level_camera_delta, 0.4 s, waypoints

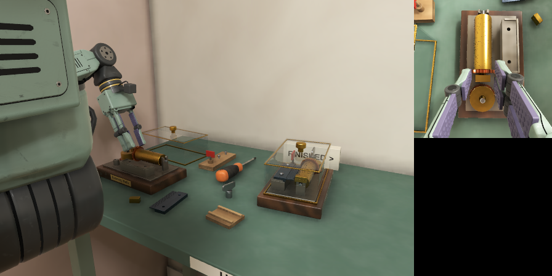R -206 234 799, 37 89 -28, -60 0 -80, 33. Base. Camera 1143, -1 28 96, 100 3 0

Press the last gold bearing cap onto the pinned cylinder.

R504477482516511505505 B500500500
